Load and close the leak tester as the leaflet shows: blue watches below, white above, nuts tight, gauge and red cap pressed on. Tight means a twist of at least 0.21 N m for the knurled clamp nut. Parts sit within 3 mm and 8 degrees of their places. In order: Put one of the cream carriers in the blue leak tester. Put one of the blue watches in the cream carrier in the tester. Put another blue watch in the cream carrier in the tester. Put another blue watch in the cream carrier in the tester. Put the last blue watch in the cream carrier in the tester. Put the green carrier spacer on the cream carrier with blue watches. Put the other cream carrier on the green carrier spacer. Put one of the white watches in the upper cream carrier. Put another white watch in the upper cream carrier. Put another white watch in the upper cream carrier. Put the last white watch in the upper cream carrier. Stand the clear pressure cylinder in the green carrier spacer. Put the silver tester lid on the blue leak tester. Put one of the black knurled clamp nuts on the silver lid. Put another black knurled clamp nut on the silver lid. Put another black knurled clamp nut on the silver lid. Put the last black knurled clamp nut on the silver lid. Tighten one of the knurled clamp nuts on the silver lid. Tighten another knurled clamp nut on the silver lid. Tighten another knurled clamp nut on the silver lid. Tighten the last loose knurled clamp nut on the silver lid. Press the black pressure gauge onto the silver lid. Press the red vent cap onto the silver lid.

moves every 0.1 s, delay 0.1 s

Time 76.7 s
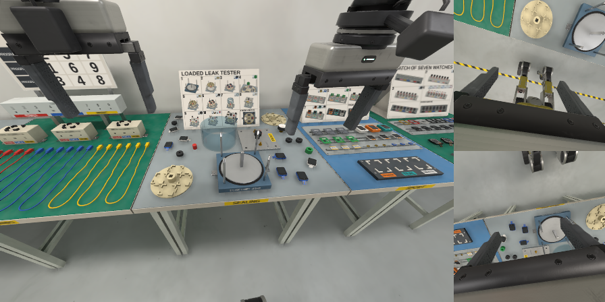C539 R544536311500600500401500485110e603480268 L455527308500600500599500516110e401485261 E492540

hold
R500498500 L500498500
R500492500e500492500 L500492500e500492500
R500484500e500483500 L500484500e500483500
R500478500e500478500 L500478500e500478500
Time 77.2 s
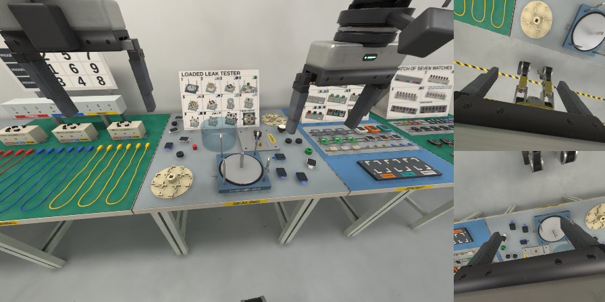C539 R544536311500600500401500485110e602481268 L455526308500600500599500516110e401486261 E492540

R500474500e499478499 L500474500e501478500
R500475500e499479499 L500475500e501479500
R500479500e500480500 L500479500e500480500
R500481500e500480501 L500481500e500480500
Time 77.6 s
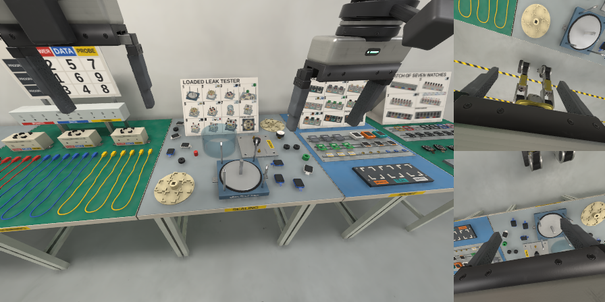C539 R544535311500600500401500485110e602481268 L455525308500600500599500516110e402486261 E492540

R500481500e500480500 L500481500e500480500
R500481500e500480500 L500481500e500480500
R500480500e500480500 L500480500e500480500
R500481500e500480500 L500481500e500480500
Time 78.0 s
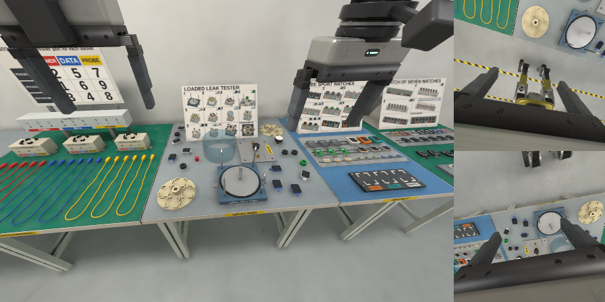C539 R544535311500600500401500485110e602481268 L455525308500600500599500516110e402486261 E492540

R500486500e501481501 L500486500e499482500
R500493500e501489501 L500493500e498489500
R500499500 L500499500
hold
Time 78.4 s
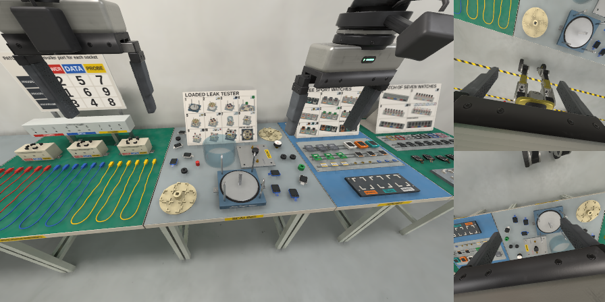C539 R544537311500600500401500485110e602480268 L455527308500600500599500516110e401485261 E492540

hold
hold
B500500498
B500500490
B500500477
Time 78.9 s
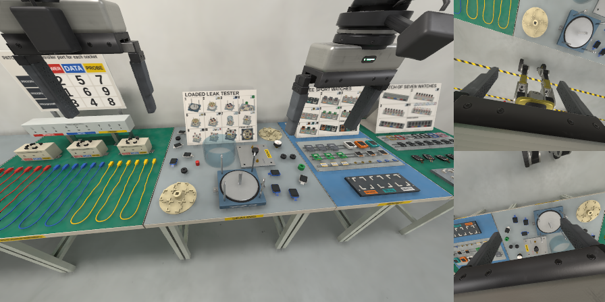C539 R544536311500600500401500485110e603480268 L455527308500600500599500516110e401485261 E492540

B500500464
B500500452
R501500500 L501500500 B500500442
B500500434
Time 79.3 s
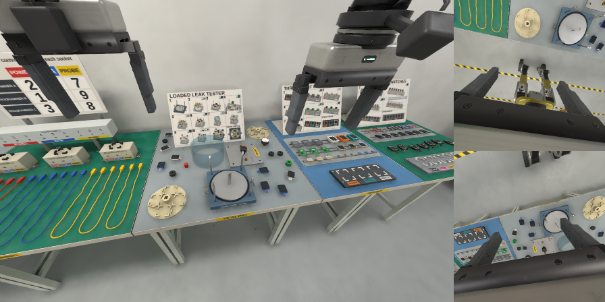C539 R544536311500600500401500485110e603480268 L455527308500600500599500516110e401485261 E492540

R501500499 L501499500 B500500430
L501499500 B500500427
B500500427
B500500429
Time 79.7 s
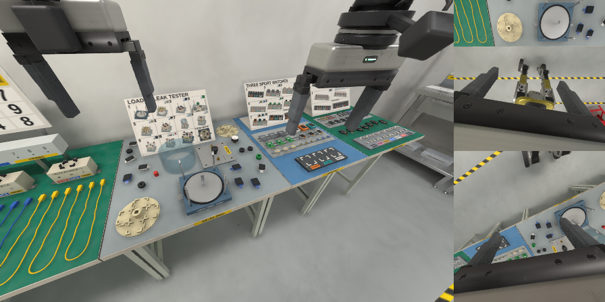C539 R545536311500600500401500485110e603480268 L455526308500600500599500516110e402485261 E492540

B500500434
B500500442
B500500452
B500500463
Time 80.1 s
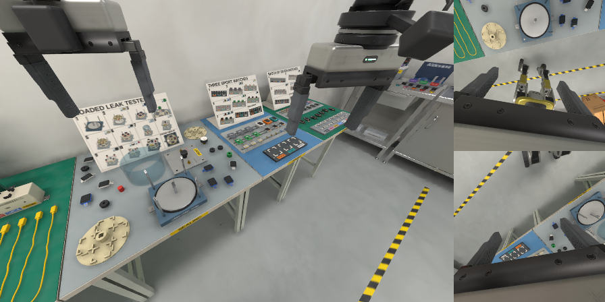C539 R545536311500600500401500485110e603480268 L455526308500600500599500516110e402485261 E492540

L499500500 B500500475
R499499501 B500500489
L498500500 B506500498
B519500501
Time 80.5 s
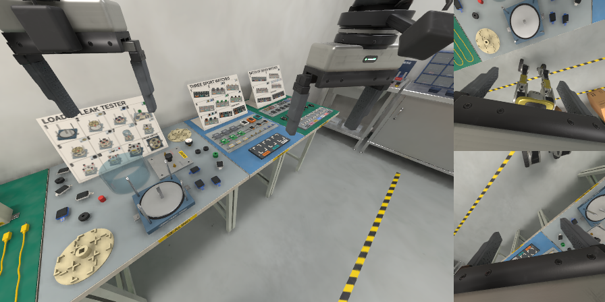C539 R545536311500600500401500485110e603480268 L455526308500600500599500516110e401485261 E492540

R499501502 B534500500
L500502504 B547500500
B555500500
B557500500
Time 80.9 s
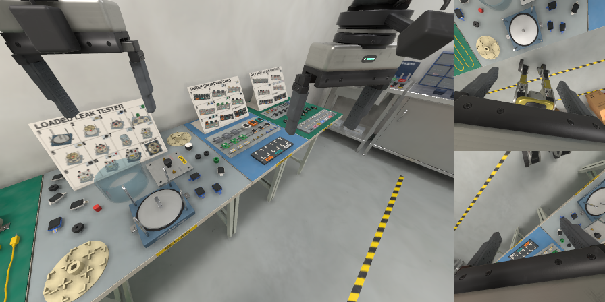C539 R544536311500600500401500485110e602480268 L455526308500600500599500516110e401485261 E492540

B554500500
B547500500
B536500500
B522500500
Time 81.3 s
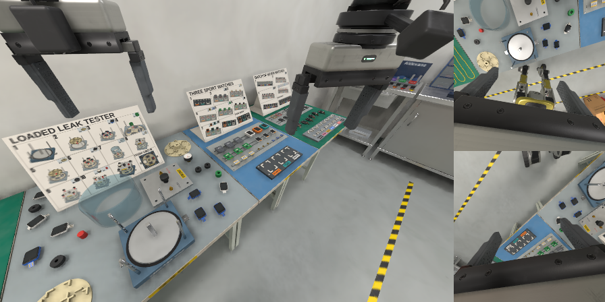C539 R544536311500600500401500485110e603480268 L455527308500600500599500516110e401485260 E492540

B508500502
B501500510
B501500523
B504500537
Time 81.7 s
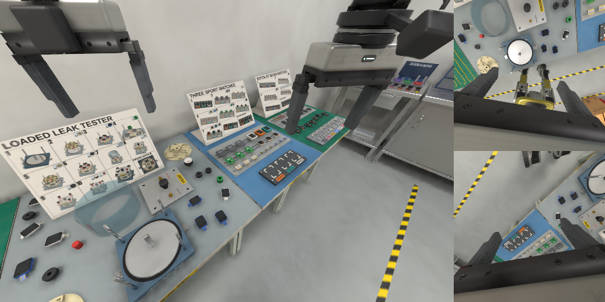C539 R544536311500600500401500485110e602480268 L455526308500600500599500516110e401485261 E492540

R498501502 B506500549
L499500500 B508501559
L499500499 B509501567
B509500571
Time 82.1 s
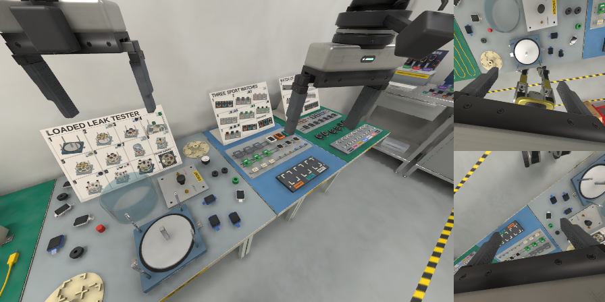C539 R544536311500600500401500485110e602480268 L454526308500600500599500516110e401485261 E492540

B509500573
B508501571
B508501567
B507500560
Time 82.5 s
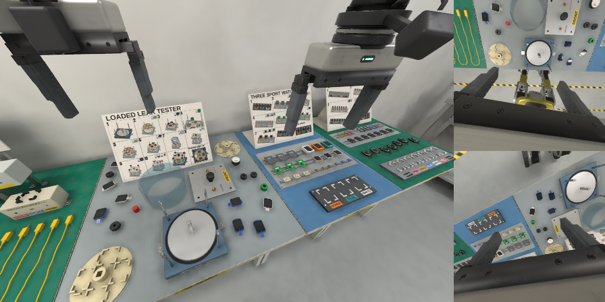C539 R544536311500600500401500485110e602480268 L454527308500600500599500516110e401485260 E492540

B506500550
B504500538
B503500524
B501500510
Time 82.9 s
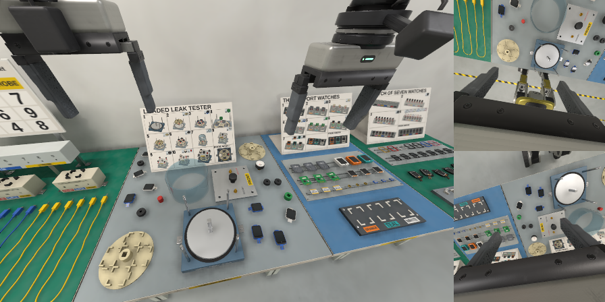C539 R544536311500600500401500485110e602480268 L454527308500600500599500516110e401485260 E492540

R502500500 L502500500
hold
hold
hold
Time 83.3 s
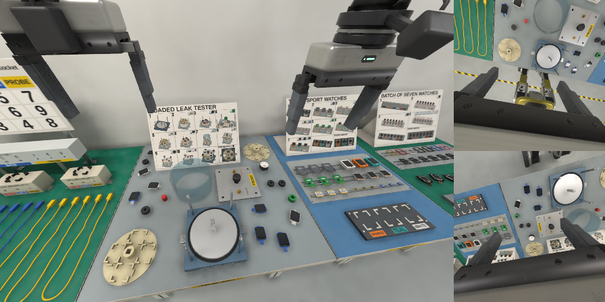C539 R544536311500600500401500485110e602480268 L455527308500600500599500516110e401485261 E492540

hold
L499502500
L497507501
L493514503499500499500e491513504
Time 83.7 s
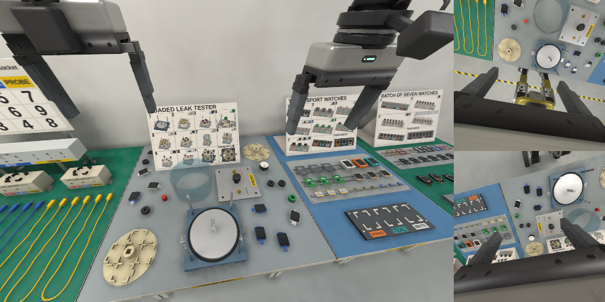C539 R544536311500600500401500485110e602480268 L455527308500600500599500516110e401485261 E492540

L488521504499501498500e486522507
L485528504499501498500e482528506
L482534503e480532504
L480539502499499499500e478536501
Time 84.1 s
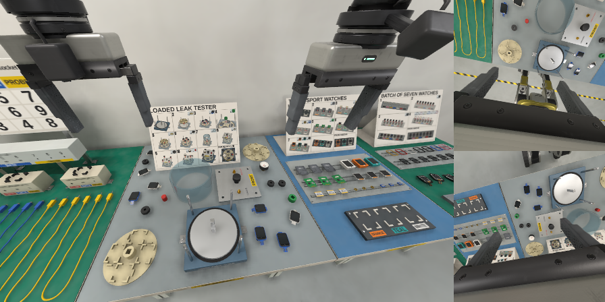C539 R544536311500600500401500485110e603480268 L450536309502600499599498515110e395494263 E492540

L478542500e478539498
L476544497500498499500e478541493
L476543494500497499500e479540488
L476541492501497500500e482535484
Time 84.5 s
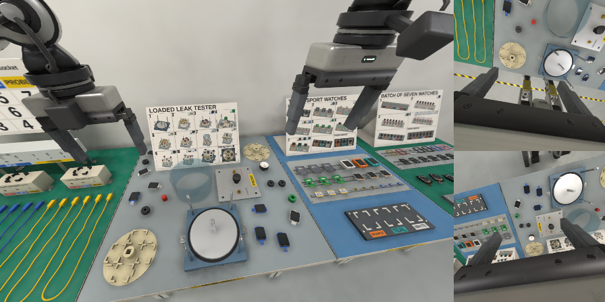C539 R544536311500600500401500485110e603480268 L440554309504600498599496517110e386511262 E492540

L477537491501497501500e484532482
L479532490501497502500e487527482
L481527489501497503500e490522483
L485521490501497502500e492516484
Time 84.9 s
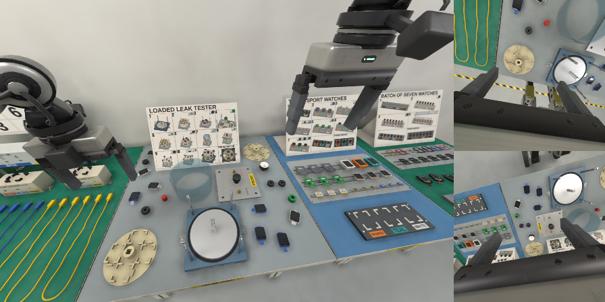C539 R544536311500600500401500485110e603480268 L430571305503600499598497521110e379525254 E492540

L489514493500498502500e495511490
L494508496
L498504498
hold
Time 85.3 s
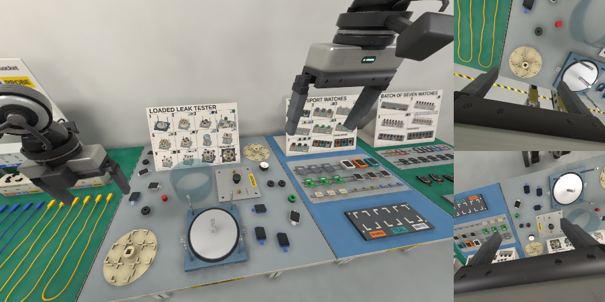C539 R544537311500600500401500485110e603480268 L425578302500600500597500524110e376530249 E492540

hold
hold
R501500501
R502502503501501501500
R504504506503501501500
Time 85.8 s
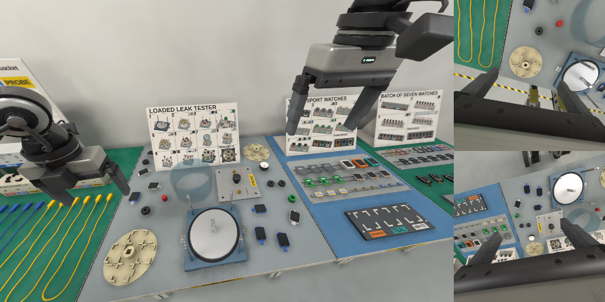C539 R545537311500600500401500485110e603480268 L425578301500600500597500524110e376531249 E492540

R507506510504502502500
R510508514505503503500
R512510517507503503500
R514512519509503504500
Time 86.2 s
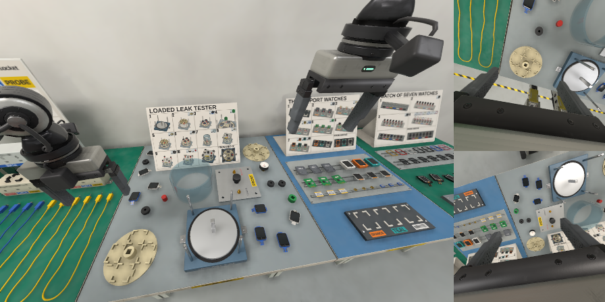C539 R548540316496600507401497489110e606483268 L425578301500600500597500524110e376531249 E492540

R516514521510504504500
R517516522510504505500e516517493
R517519523511503506500e517520492
R517520524513502506500e519525491
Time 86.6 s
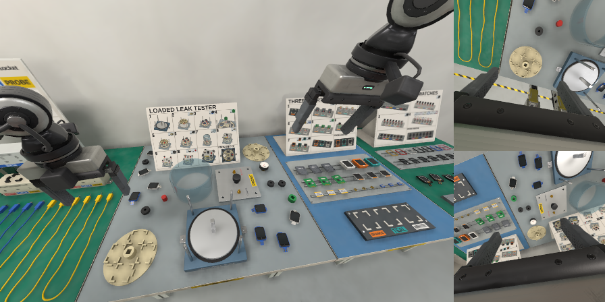C539 R555546326490597522401491493110e613490265 L425578301500600500597500524110e376530249 E492540

R516522523513502506500e519529492
R513524522514501507500e519533492
R508525521515499508500e518535491
R503524519516498509500e517538490
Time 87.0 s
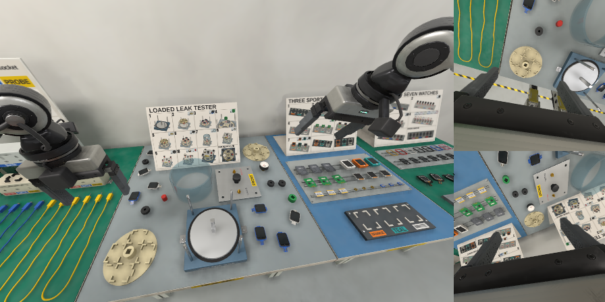C539 R561556336480589541402482492110e621502262 L425578301500600500597500524110e376530249 E492540

R497522517517497510500e515541490
R491517515519495510500e511542491
R485509515521493510500e508542492
R480498516524492510500e504540494
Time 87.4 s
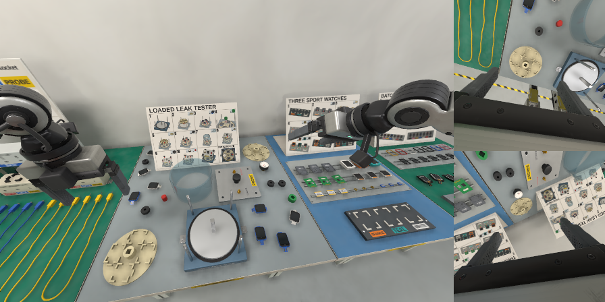C539 R559565343465571561407471479110e627520258 L425578301500600500597500524110e376530249 E492540

R478487517527491509500e502537495
R477475517530489507500e500533499 Le499500500
R477464515533488505500e498527502
R476456511535486503500e496522506
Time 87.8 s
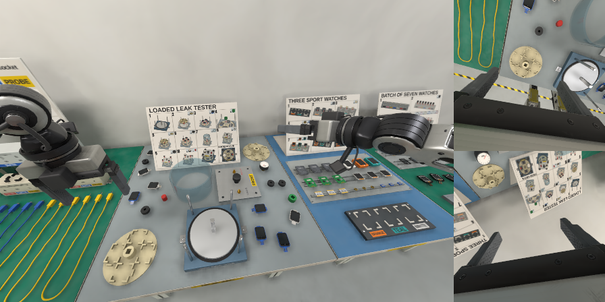C539 R549557350447535577416474453110e629535256 L425577301500600500597500524110e376530249 E492540

R475454504536485500500e495520508
R472455496536483498500
R469460487536481495500
R467468478535479493500e493512515
